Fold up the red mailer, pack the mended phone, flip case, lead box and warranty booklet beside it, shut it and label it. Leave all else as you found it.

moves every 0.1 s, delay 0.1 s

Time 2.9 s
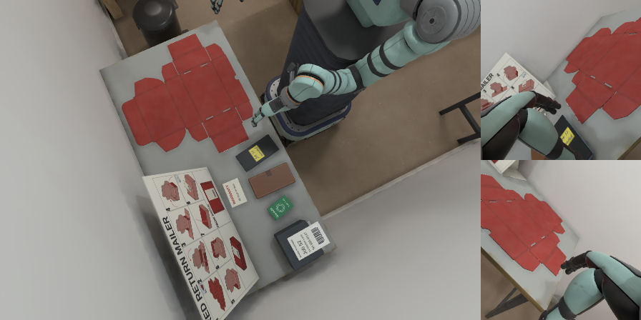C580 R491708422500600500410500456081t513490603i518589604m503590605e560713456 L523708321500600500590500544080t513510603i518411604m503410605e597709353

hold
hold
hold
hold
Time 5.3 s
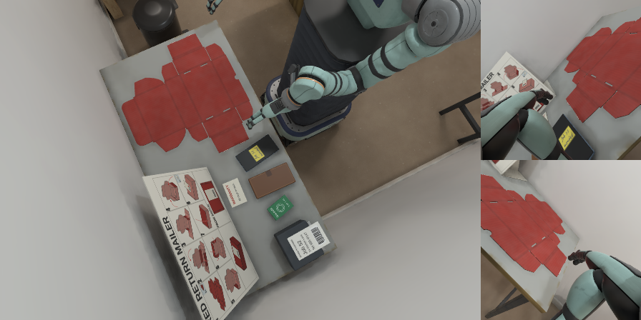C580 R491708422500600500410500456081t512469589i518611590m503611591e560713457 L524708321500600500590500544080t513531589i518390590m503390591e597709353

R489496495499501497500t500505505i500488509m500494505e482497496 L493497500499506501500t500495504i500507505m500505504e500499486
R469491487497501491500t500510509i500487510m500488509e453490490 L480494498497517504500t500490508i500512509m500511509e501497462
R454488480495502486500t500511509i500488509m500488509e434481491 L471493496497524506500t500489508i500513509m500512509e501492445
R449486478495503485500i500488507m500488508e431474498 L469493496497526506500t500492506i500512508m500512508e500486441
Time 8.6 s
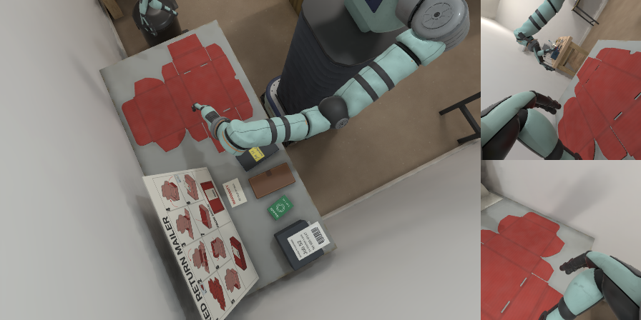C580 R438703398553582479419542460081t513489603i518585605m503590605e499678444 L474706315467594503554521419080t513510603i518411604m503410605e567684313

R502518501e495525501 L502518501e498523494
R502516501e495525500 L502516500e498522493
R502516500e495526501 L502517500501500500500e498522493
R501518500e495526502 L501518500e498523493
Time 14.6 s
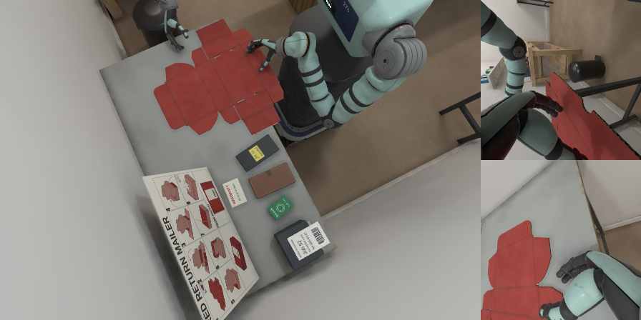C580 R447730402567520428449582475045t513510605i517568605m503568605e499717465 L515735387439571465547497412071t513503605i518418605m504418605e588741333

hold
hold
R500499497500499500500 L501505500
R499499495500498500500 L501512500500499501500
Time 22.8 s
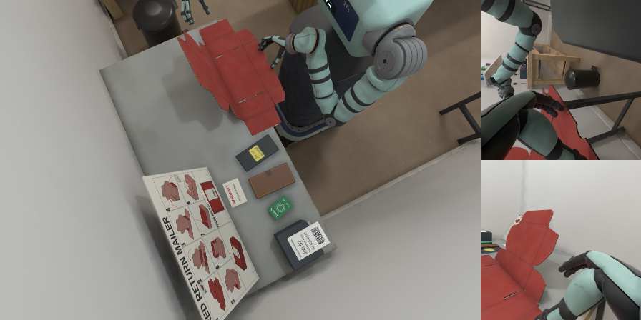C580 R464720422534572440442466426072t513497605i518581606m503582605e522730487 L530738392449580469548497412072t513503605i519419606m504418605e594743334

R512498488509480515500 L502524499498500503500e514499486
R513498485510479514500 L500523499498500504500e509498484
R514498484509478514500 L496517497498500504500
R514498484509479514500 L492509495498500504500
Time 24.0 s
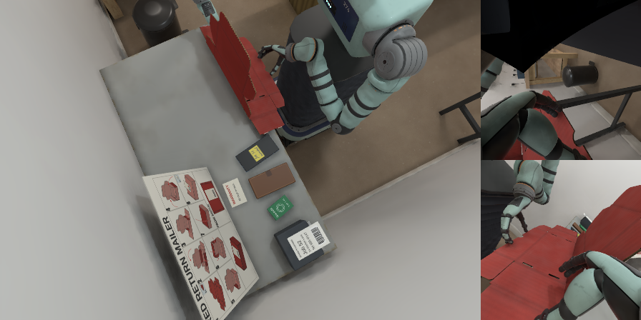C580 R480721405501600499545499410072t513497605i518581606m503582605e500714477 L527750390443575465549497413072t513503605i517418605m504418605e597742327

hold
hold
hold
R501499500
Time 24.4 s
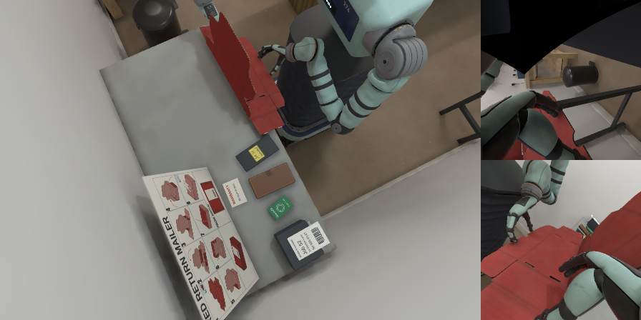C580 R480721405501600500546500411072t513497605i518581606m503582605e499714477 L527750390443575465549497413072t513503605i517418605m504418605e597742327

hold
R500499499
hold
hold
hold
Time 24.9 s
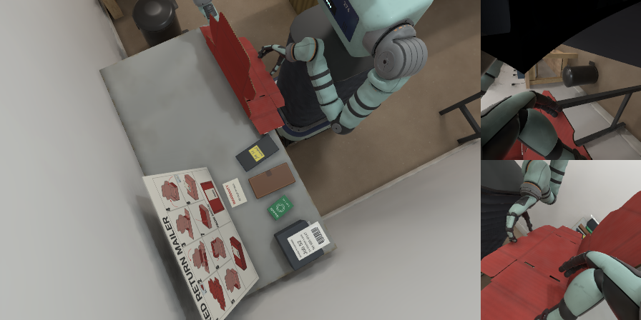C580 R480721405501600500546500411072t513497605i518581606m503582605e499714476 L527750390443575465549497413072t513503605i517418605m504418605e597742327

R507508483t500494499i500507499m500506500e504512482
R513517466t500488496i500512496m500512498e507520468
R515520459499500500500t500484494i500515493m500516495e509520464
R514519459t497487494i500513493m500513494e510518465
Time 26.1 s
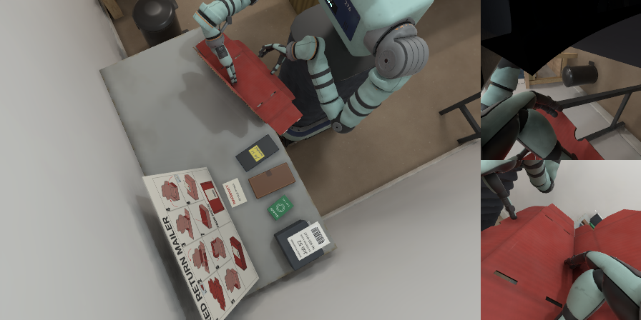C580 R488741379501600498546498411081t510478597i518600599m503601598e510729454 L528749391443574465549496413075t508506603i518418605m504418605e597742328

R501513500t503501500i500503497 Lt508495501
Rt505501500i501503496m500500502 Lt507495501
Rt506501500i501504495
Rt507501500i501503495m501499503 Lt505496501
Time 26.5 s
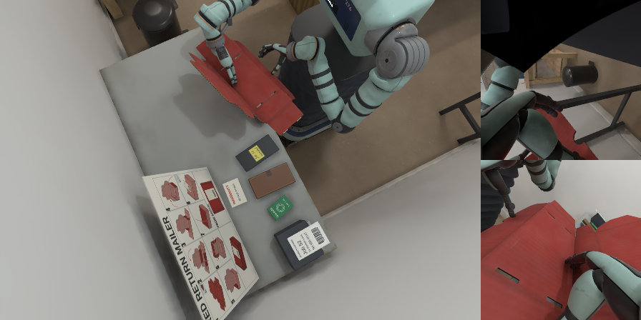C580 R488741379500600498546498411081t510478596i518601597m503602597e510729453 L528749391443574465549496413073t512504604i518418605m504418605e597742328

Ri500500498 Lt505496501
Rt504504502i500496502m500501500
Rt503511505i500491505m500498501 L499500499t504496501
R501509500t503520508i499486507m500495502 L502500499501501500500t504496501
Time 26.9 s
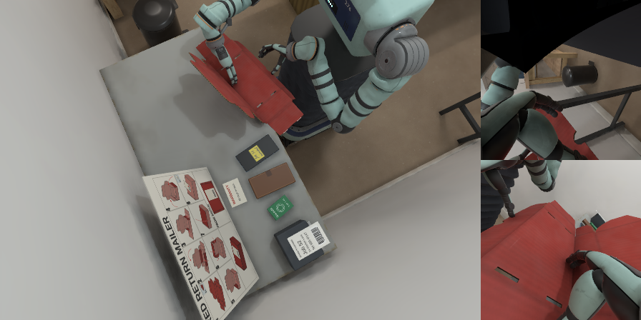C580 R488741379500600498546498411081t510478596i518598597m503601596e510729453 L528749391443574465549496413072t514503604i518418605m504418605e597742328

R500505501t504527509i499485506m500493503 L504499500502501499500t503496501
R497505506501503499500i499485505e504504503 L505499501502501499500
R495506511501505499500e507506507 L506499501501501499500t502499501
R494507514501506500500t504519506i500491503m500498501 L507498502501502499500
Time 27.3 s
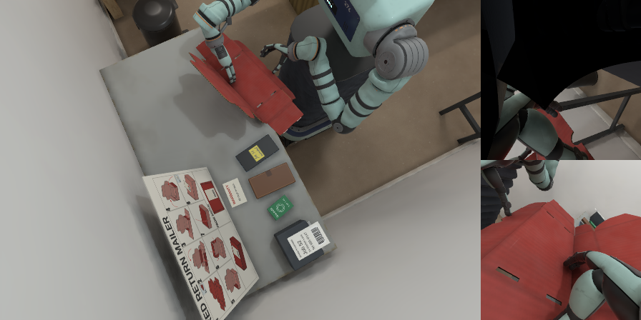C580 R487740381500600499543499410081t508487600i517592600m503595599e510729455 L530749391444576466548497412068t515499605i518418605m504418605e599742328

R492509515500507499500t504512504i500495502 L505498502t501501500
R491510516499507498500t505505502i500499501m500502500 L502499501501501499500t500502500
R491512516498508498500t506496500i500504500m500502501 L500500501t499503499
R491513516497509498500t507480495i500507499m500500503
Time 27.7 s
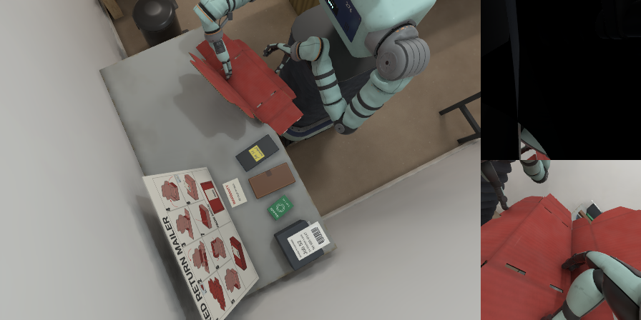C580 R485739385499600501533502406077t507504603i517590602m503597599e510728459 L533749391444577468547497412069t515500606i518418605m504418605e599742327

R491514516497510498500t508470491i500510496m500504500 Lt499503499
R491513515497510497500t507471488 Lt499503499
R493509512498509498500t504483489i500505497m498499500
R496506508500506500500t501491492
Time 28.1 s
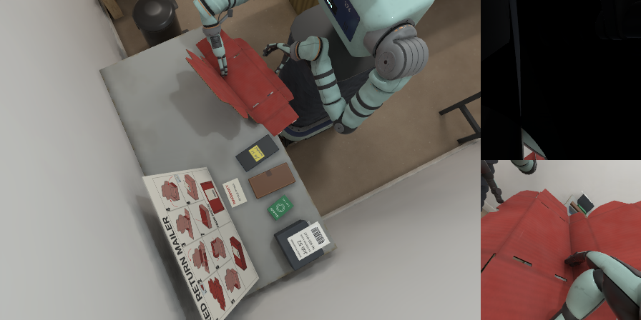C580 R482741390501600498520498402081t513471593i518602597m505607596e513731463 L532749392444577468546497412073t513504604i518418605m504418605e599742328

Rt499497497m497492503
Rt503500499i499498500m497490504 Lt500499500
Rt497507505i499497501m497488505
R499501502t498508506i499497501m497487505
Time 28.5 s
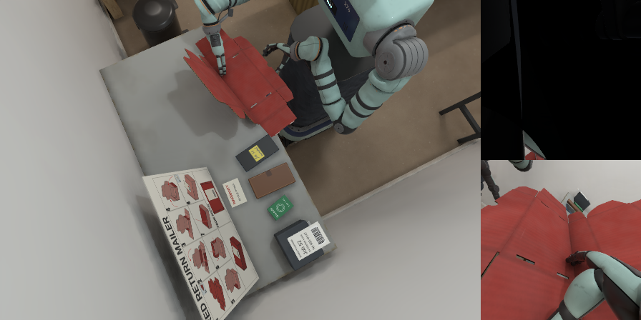C580 R482742391500600497519497402081t514470591i518603596m505607595e515732464 L532749392444577468546497411072t513503604i518418605m504418605e599742328

R499491502t499508506i499496502m497486506e494496498
R498481503502502499500t500507504m497486505
R492475510502510493500t500503502i500499501m500497502
R485474518503518487500i501501500m501505499
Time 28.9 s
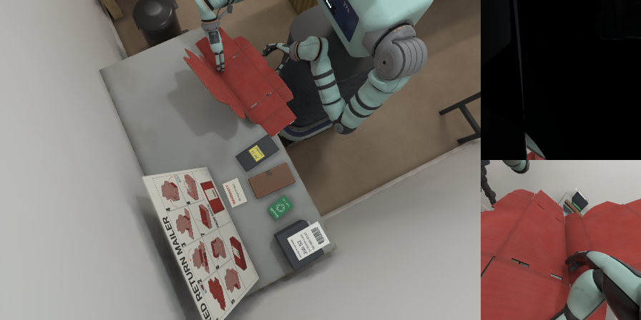C580 R480735393505600499512498401081t513478597i517599598m502594601e510728466 L532749392444577468546497411072t513503604i518418605m504418605e599742328

R481476521504521484500t500501500m502507498
R481478520503522483500e484479516
R482483514503522483500e488483510
R483488506503522484500e489486504
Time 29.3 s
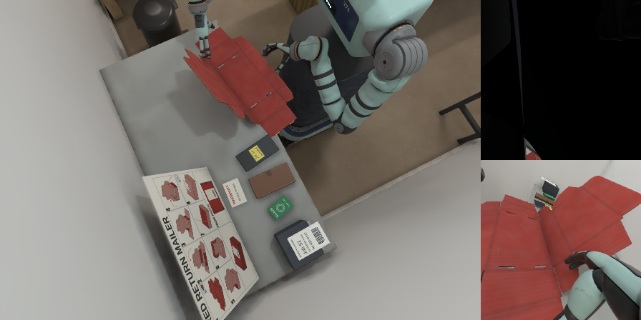C580 R472726401530595498479505402081t513479597i518600598m503600599e502719473 L532749392444577468546497411072t513503604i518418605m504418605e599742327

R484494497503522484500t500499500e490490498
R485499491503522484500e492493493
R486501488503522484500e493494490
R486501487503522485500e493494490
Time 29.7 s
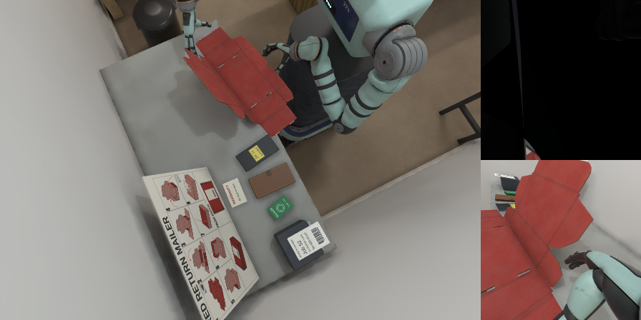C580 R465725397551585489451518415081t513478597i518600598m503600599e498715471 L532749392444577468546497411072t513503604i518418605m504418605e599742328

R486502487503522485500e494495490
R486502488503522484500e495495489
R487502488503522484500e495495489
R488502489503521486500
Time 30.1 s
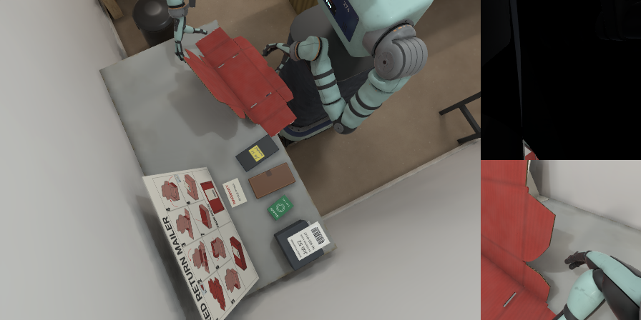C580 R458726391566570471431540439081t513478597i518600598m503600599e496712467 L532749392444577468546497412072t513503604i518418605m504418605e599742328

R493500493502513492500
hold
hold
R502499500
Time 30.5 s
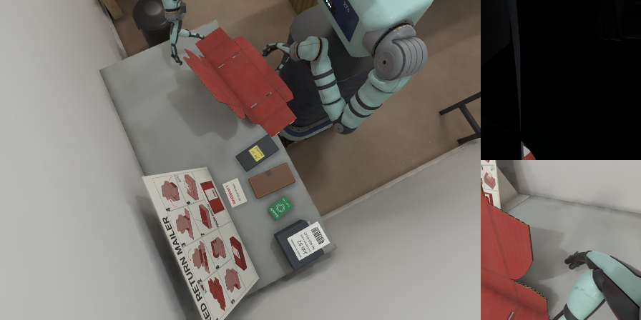C580 R457726390567567467429544445081t513478597i518600598m503600599e495711466 L532749392444577468546497411072t513503604i518418605m504418605e599742328

hold
hold
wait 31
R507503497t500503502i500497502m500496502
R513509494t500505503i500495503m500495503
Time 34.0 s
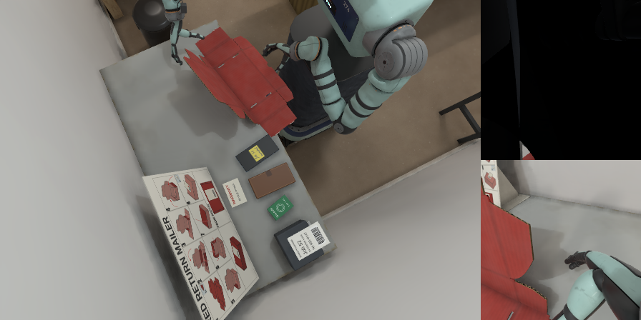C580 R457726389566567467429543445081t513478597i518600598m503600599e495712466 L532749392444577468546497411072t513503604i518418605m504418605e599742328

R515511494500501499500i500495503m500495503
R514511494i500495503m500496503
R514511494t500502501i500496503m500495503
R514510495i500496503m500495503
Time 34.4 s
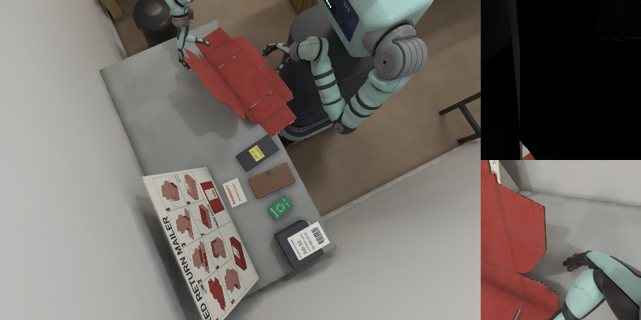C580 R463732387567567467429544445081t513483600i518594601m504594603e499717466 L532749392444577468546497411072t513503604i518418605m504418605e599742328

R509505497t500502501i500493503m500495502
R505504499501499499500t500503502i500493503m498496502
Rt500505503i500494502m497496501
Rt500505502i500496500
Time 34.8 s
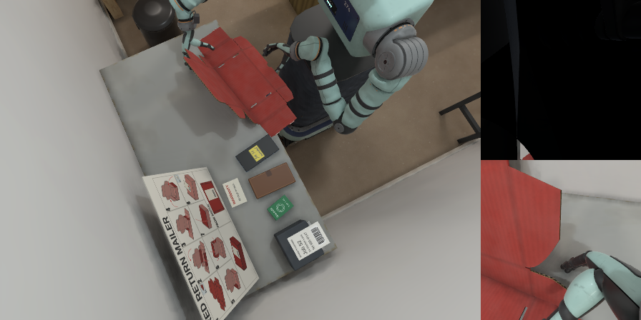C580 R466733386566567466428543445081t513486602i518586605m507589605e500718466 L532749392444577468546497411072t513503604i518418605m504418605e599742327

Rt500506502i500497500m497494501
Rt500505502i500496500m497493501
Rt500506501i500496500
Rt500507501i500496500m497494501
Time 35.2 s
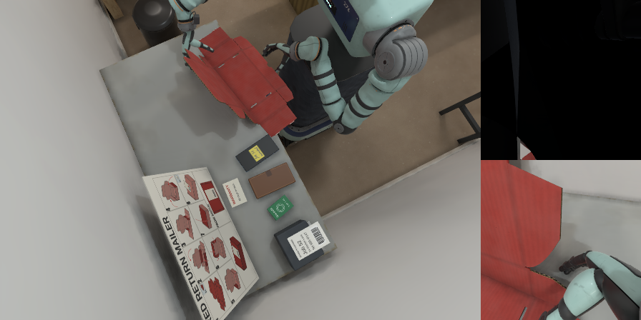C580 R466734385566567467429543445078t513492604i518581606m506583605e500718466 L532749392444577468546497411072t513503604i518418605m504418605e599742327

Rt500504500i500496499m498495500
Rt500503500i500496500m498495500
R501499500t500501499i500495500m499495500
Rt500501499i500494500m499495500
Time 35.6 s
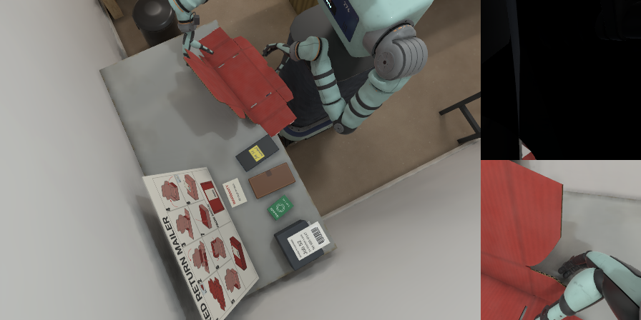C580 R466734386567567467429544445065t513498605i518575605m504576605e500718466 L532749392444577468546497411072t513503604i518418605m504418605e599742327

Rt500504500m499495500
Rt500505500i500495500m500495500
Rt500505500i500495500m500495500
Rt500505500i500495500m500495500
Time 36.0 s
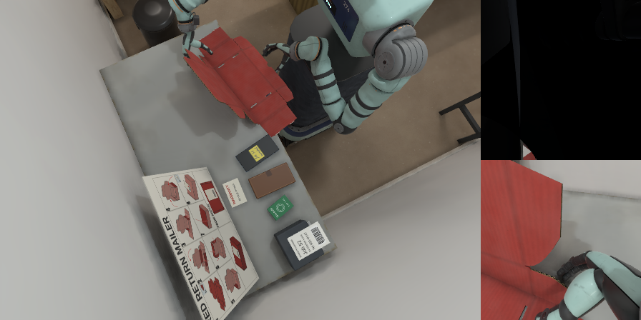C580 R466734386567566467429544445055t513502605i518569605m504570605e500718466 L532749392444577468546497411072t513503604i518418605m504418605e599742328

Rt500505500i500495500m500495500
Rt500505500i500495500m500495500
Rt500505500i500495500m500495500
Rt500505500i500495500m500495500
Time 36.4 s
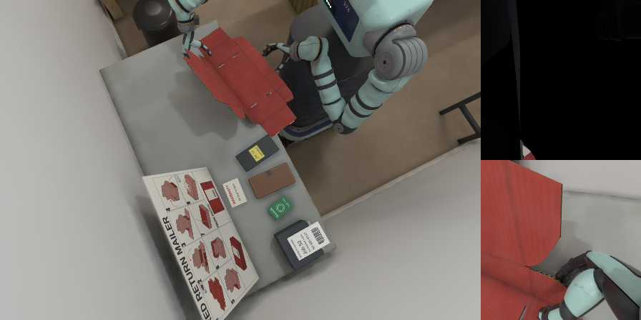C580 R466734386567566467429544445043t513508605i518563605m504564605e500718466 L532749392444577468546497411072t513503604i518418605m504418605e599742328

Rt500505500i500495500m500495500
Rt500505500i500495500m500495500
Rt500505500i500495500m500495500
Rt500505500i500495500m500495500
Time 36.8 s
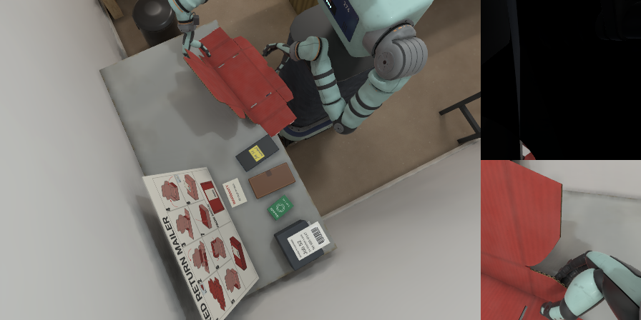C580 R466734386567566467429544445031t513513605i518557605m504558605e500718466 L532749392444577468546497411072t513503604i518418605m504418605e599742328

Rt500505500i500495500m500495500
Rt500505500i500495500m500495500
Rt500505500i500495500m500495500
Rt500505500i500495500m500495500
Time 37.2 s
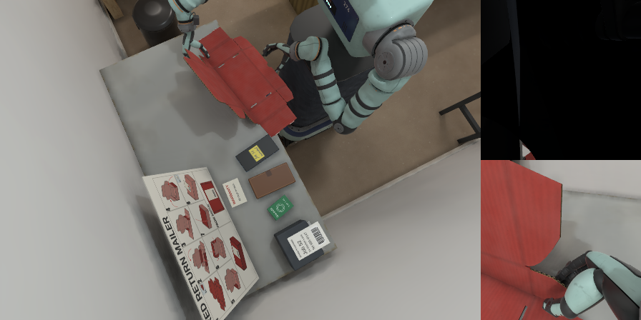C580 R466734386567566467429544445020t513519605i518551605m504552605e500718466 L532749392444577468546497411072t513503604i518418605m504418605e599742328

Rt500506500i500495500m500495500
Rt500506500i500494500m500495500
Rt500506500i500495500m500495500
Rt500506500m500495500
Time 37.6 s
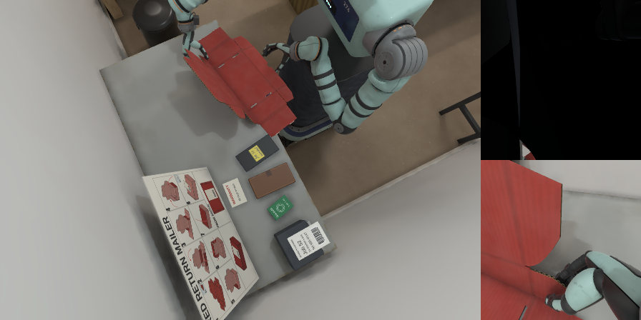C580 R466734386567566467429544445007t513526605i518545606m504546605e500718466 L532749392444577468546497411072t513503604i518418605m504418605e599742328

Rt500506500
Rt500506500
Rt500506498i500494498m500498499
Rt501517493i499486494m500494496
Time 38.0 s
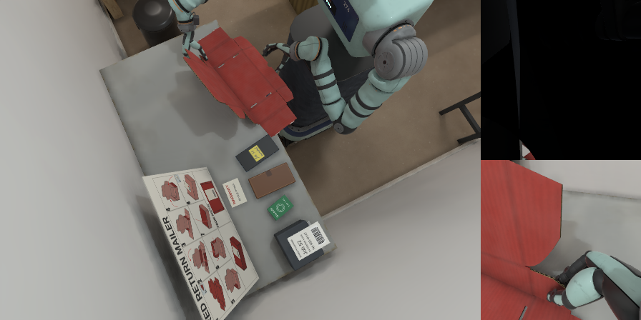C580 R466734386567566467429544445000t513530605i518543606m504543606e500718466 L532749392444577468546497411072t513503604i518418605m504418605e599742328

Rt503527486i497480490m501490494
Rt504530483i498479488m501489493
Rt504530484i499478488m500489494
hold
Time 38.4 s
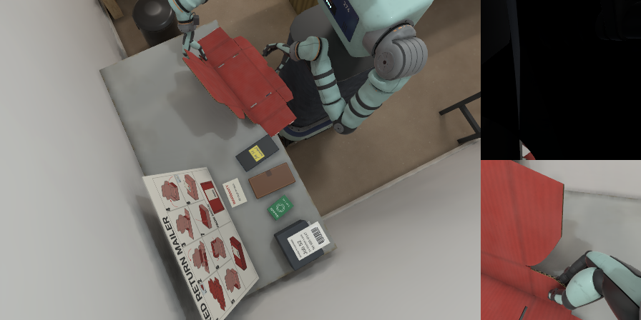C580 R466734386567566467429544445000t513532604i518541605m504542605e500718466 L532749392444577468546497411072t513503604i518418605m504418605e599742327

Ri497479488
hold
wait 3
R499498502
R496498507
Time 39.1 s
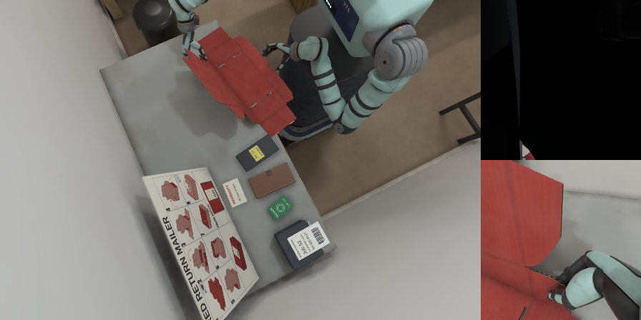C580 R466734386567566467429544445000t513531604i518540605m504541605e500718466 L532749392444577468546497411072t513503604i518418605m504418605e599742328

R494498511500501500500
R494499511
R495499511500502500500e502502504
R498498512500505500500
